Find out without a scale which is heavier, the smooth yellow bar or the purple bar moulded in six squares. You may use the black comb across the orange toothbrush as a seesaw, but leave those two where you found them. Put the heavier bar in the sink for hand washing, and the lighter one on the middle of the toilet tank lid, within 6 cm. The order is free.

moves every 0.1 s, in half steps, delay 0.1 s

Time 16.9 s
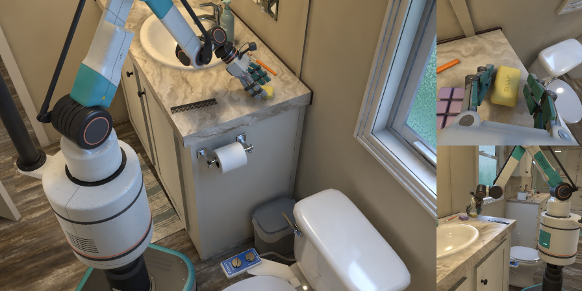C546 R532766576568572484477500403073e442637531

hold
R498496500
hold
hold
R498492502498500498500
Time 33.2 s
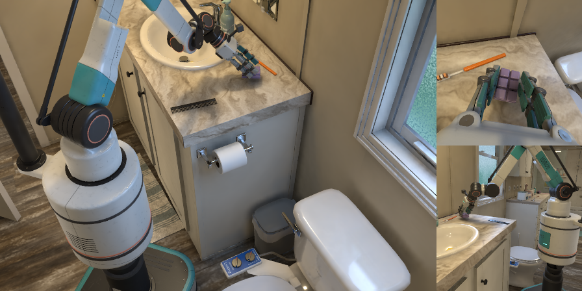C546 R524759598570571494492500400047e435634532

R545476409500516498500
R549492403500518498500
R550504401500518500500
R548512401500518500500
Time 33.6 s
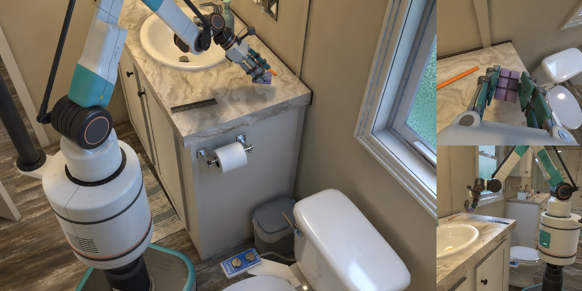C546 R535755578569571486481500402046e439631525

R548516401498520500500
R548520401498520500500
R547522403500518498500
R545526403500518498500
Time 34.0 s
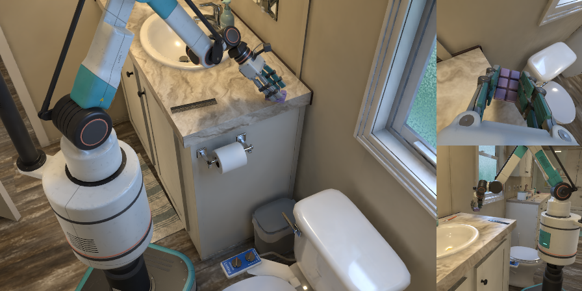C546 R546760556566571477467500406046e447634520

R545528405498518500500
R545530407498518500500
R545530407500518500500
R543532407500518500500
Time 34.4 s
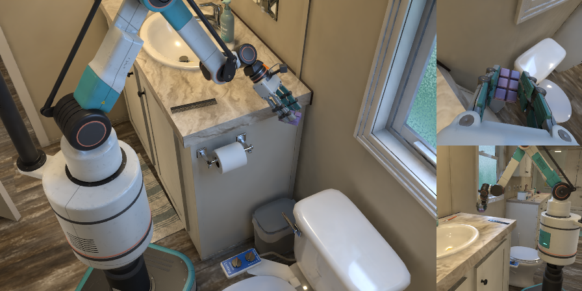C546 R557767536563571468455500411046e458639516

R543534407500518500500
R543536409500516500500
R543538411500516500500
R543538411500516500500
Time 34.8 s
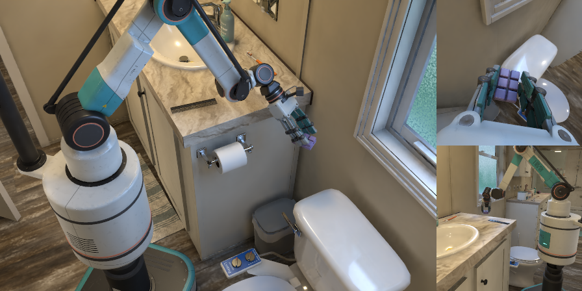C546 R567776515558571460443500418046e469646510

R543538409498516500500
R543540409498514498500
R543542411500514498500
R541544413500514500500
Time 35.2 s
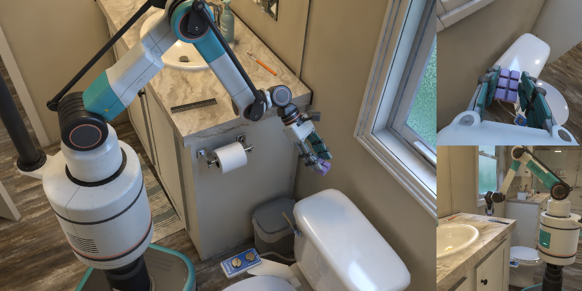C546 R577786495553570453434500425046e480656503

R541544413500514500500
R541546413500514500500
R541548415500512500500
R540552417500512500500
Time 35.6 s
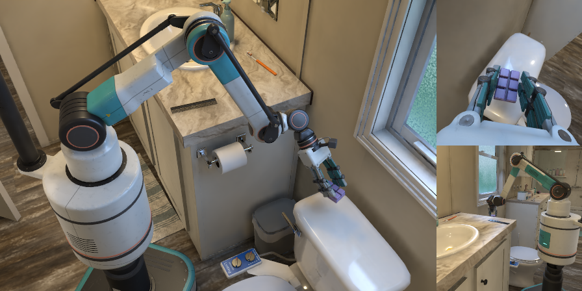C546 R587797476548571448427500432046e489668495

R538554419500512500500
R536554424500510498500
R529552438500508498500
R519544455
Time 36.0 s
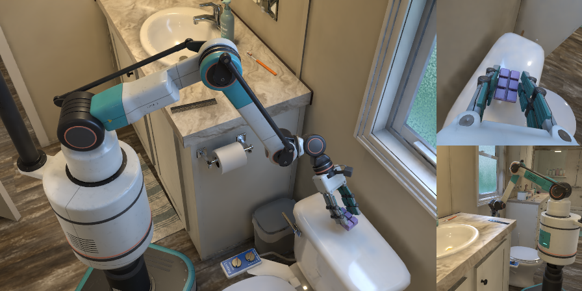C546 R595808460544571445422500438046e495679488

R512534475500502500500
R505522488500502500500
hold
hold
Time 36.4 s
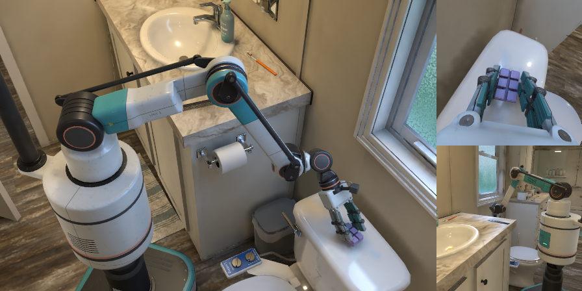C546 R598817453542571443420500440046e499688485

hold
hold
R498498500
R498502502
R500504502
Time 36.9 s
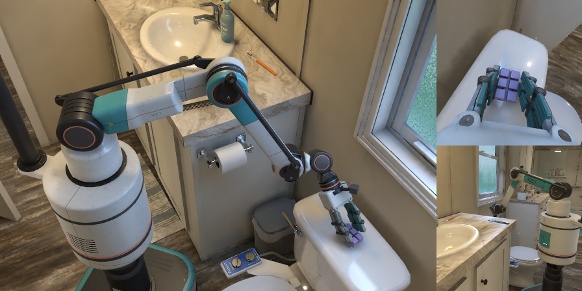C546 R598817453542571443420500440046e499689485

R500506502500500498500
R500508500
R498506500
R498504500
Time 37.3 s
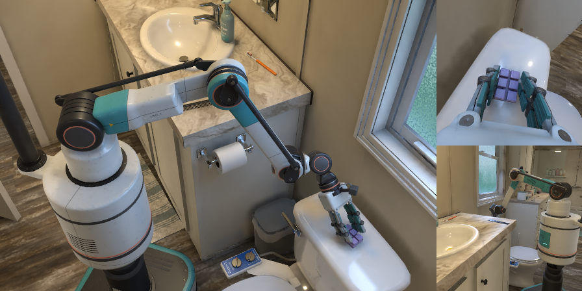C546 R599820454543570443420500440046e499691485

R498502500
R498496500
hold
hold
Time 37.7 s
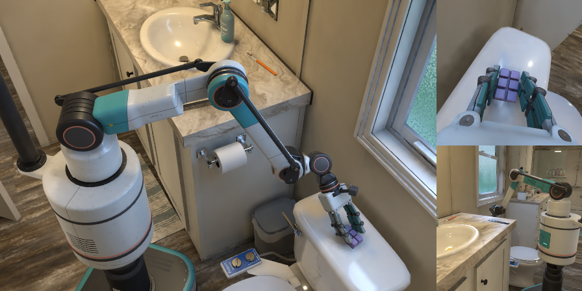C546 R599820454543570443420500440046e499691485

hold
hold
hold
R498496498500500500514
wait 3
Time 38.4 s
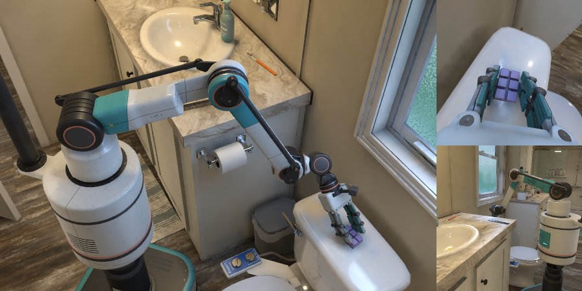C546 R598820454543570443420500440059e499691485

hold
hold
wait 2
R490478495500500500540
R483458493500498500540
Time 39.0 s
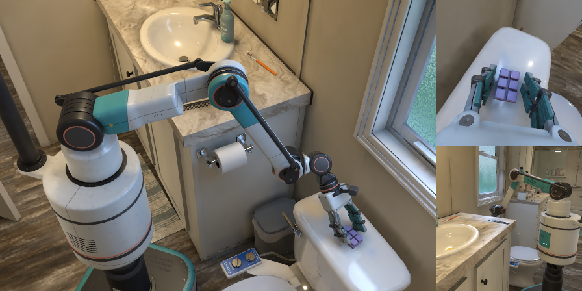C546 R598818454542570443420500440061e499689485

R473436488500498500540
R465424483500500500540
R459416481500502500528
R459414479
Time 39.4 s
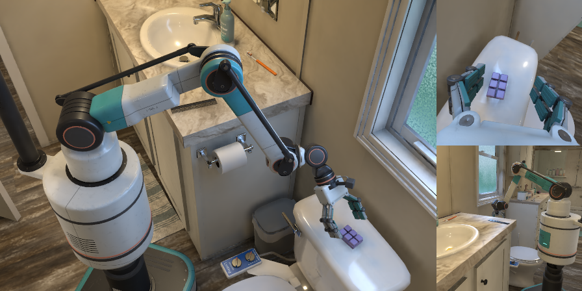C546 R591803451543571443420500440111e493673483

R461420481
R465436481
R473462486
R481486491
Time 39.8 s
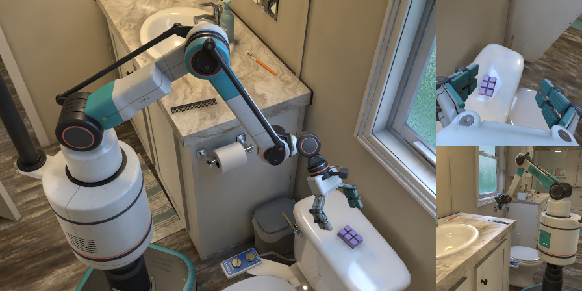C546 R584790447543571444420500440119e486660481

R490498495
hold
R498496498
hold
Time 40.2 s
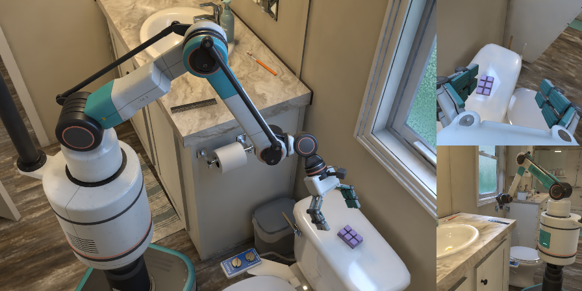C546 R583790446543571443420500440119e486660481

hold
hold
hold
hold
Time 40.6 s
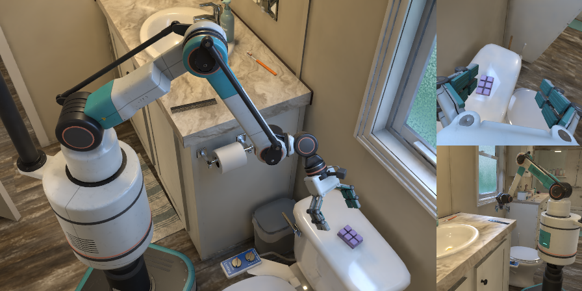C546 R583790446542570443420500440119e486660481

hold
hold
hold
hold
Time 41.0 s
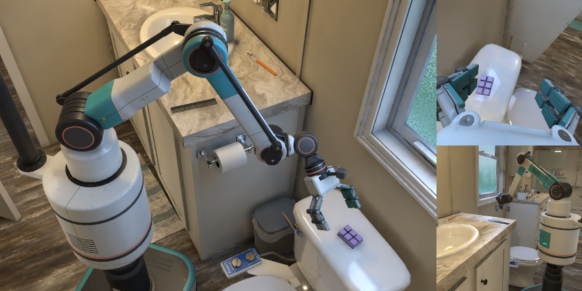C546 R583790446542570443420500440119e486660481

done
